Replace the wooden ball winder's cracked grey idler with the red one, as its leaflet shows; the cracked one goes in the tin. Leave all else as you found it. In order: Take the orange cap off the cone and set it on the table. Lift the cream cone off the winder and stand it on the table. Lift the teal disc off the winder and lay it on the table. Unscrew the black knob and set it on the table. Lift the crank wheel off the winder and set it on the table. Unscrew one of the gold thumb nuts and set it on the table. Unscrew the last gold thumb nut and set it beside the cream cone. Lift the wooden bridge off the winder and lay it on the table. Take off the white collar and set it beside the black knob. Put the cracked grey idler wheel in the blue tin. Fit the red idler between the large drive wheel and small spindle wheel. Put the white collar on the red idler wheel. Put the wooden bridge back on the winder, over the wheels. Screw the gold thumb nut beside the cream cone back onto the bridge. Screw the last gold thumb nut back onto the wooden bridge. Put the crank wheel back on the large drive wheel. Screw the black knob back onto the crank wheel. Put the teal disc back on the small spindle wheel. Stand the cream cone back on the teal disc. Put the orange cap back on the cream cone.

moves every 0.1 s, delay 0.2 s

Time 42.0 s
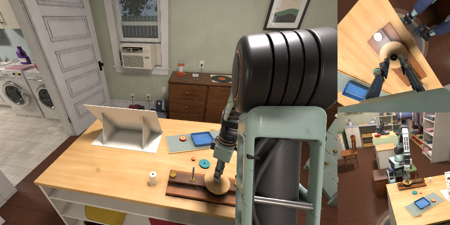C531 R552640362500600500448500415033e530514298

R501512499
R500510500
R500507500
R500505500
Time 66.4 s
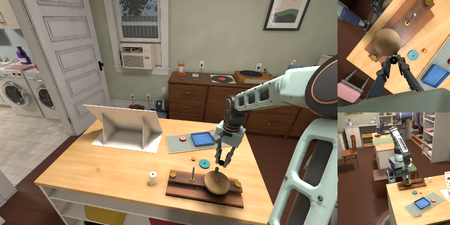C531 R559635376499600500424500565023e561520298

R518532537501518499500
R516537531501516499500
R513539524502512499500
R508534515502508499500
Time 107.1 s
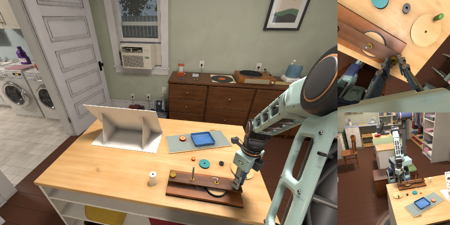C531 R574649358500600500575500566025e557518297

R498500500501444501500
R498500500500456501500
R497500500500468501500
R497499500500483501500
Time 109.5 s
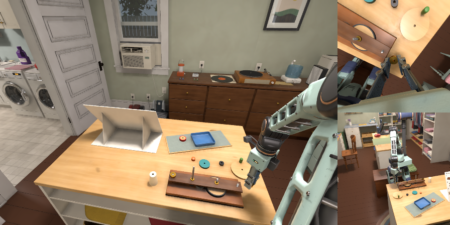C531 R586647356500600500587500549025e561519296

R508527499501524499500
R503519499500511499500e508509508
R501510499500503500500e506505503
R500505500
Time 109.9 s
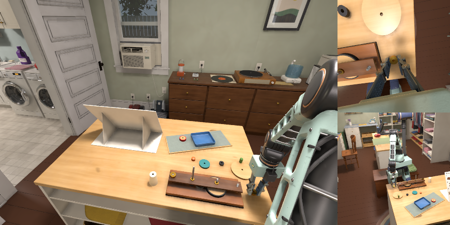C531 R592660355500600500600500491025e564524305

R499504500
R500502500500500500500
R500501500500500500513
hold
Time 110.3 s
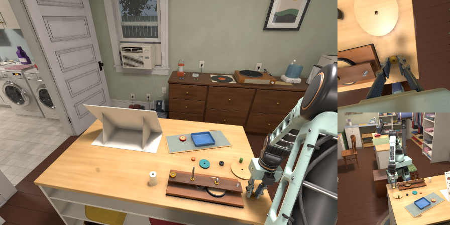C531 R592664355500600500599500488025e566526306

hold
hold
hold
hold
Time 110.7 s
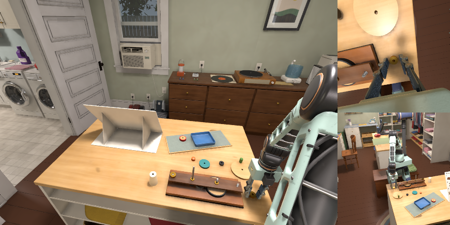C531 R592664355500600500599500488038e566526306

R500485500
R499468500500501500500
R490457502500507500500
R480454504500513500500
R468458506499521500500
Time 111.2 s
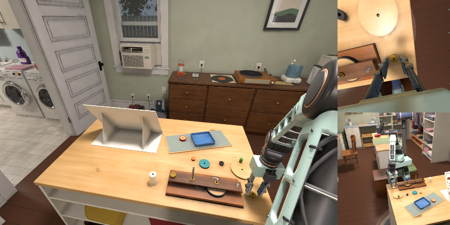C531 R592657355500600500599500488038e563523303

R458464507499528500500
R451472509499532500500
R448477509499534500500
R447481510499535500500
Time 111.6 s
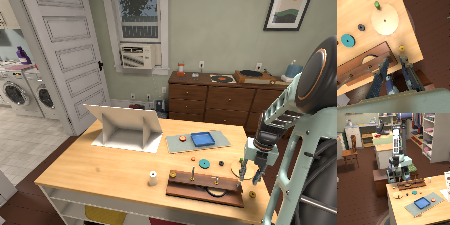C531 R576637358500600500588500453038e547513293

R446484510500536501500
R445488510500537501500
R444491509500537500500
R443494511500537500500
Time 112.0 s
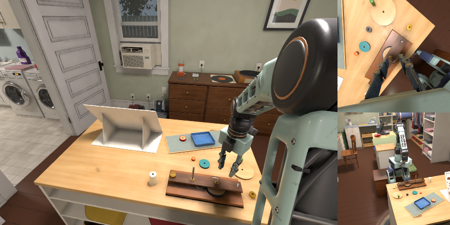C531 R555629362501600500558500418038e539511290

R443498510500538501500
R445504509500537501500
R446509510500536500500
R448518509500535500500e484509520
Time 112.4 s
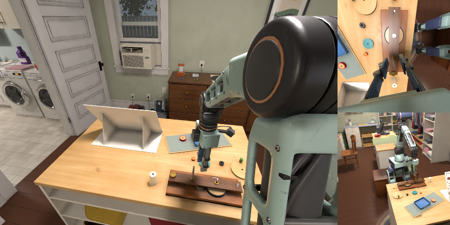C531 R530627366501600500505500400038e531511291

R456526508500530501500
R472528505500520501500
R485527503501510501500
R495519501501504501500
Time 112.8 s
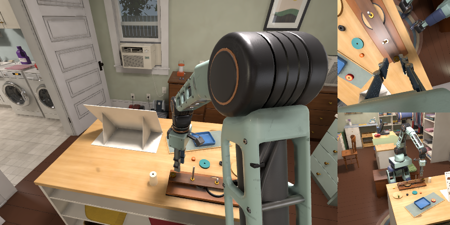C531 R508634369501600499455500410038e523515299

R500510500
R501506499
R501504500
hold
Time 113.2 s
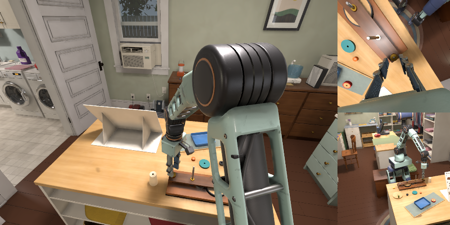C531 R504643370500600500447500415038e520518304

hold
hold
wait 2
R499506500
R498511500
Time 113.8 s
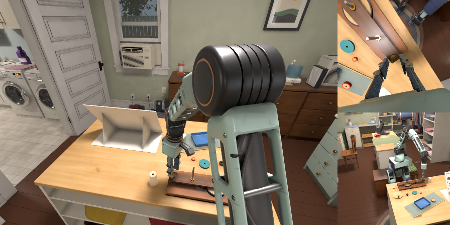C531 R504644370500600500447500415038e520518305

R498512500
R500510500
R500507500
R500505500
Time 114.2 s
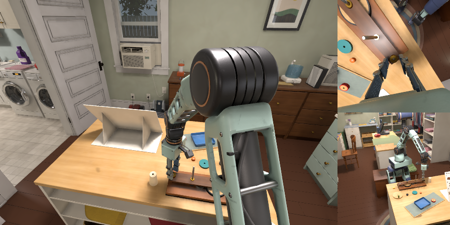C531 R503647370500600500447500415038e520520307

R500503500
R500502500
hold
R500500500500500500476
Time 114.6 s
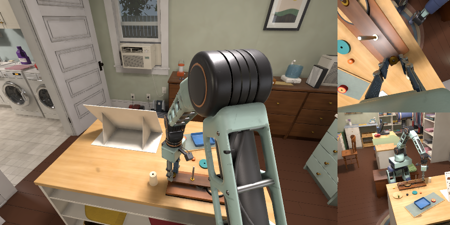C531 R503650370500600500447500415038e519521308

R500500500
hold
hold
hold
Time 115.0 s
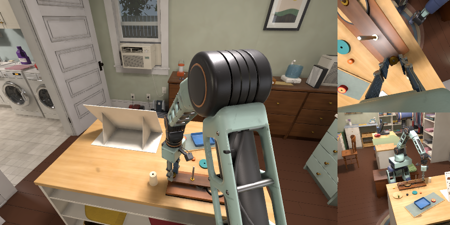C531 R503650370500600500447500415031e519521308

hold
hold
hold
hold
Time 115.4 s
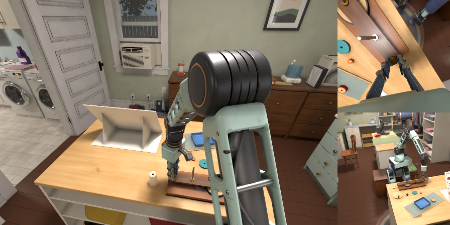C531 R503650370500600500447500415025e519521308

hold
R500500500500494500500
R500500500500485500500
R500500500500468500500
R500500500500452500500
